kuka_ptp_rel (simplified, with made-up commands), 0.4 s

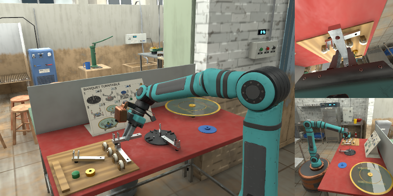R joints -22 -1 110 34 68 -91, 562 331 109, -10 52 -85, -98 -19 0, 21. Camera -443 540 626, 91 -29 -30, -31 -95 -3

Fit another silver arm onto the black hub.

PTP_REL {A1 8.42, A2 4.47, A3 -2.77, A4 -1.98, A5 3.11, A6 -8.02}
GRIP(8.6)
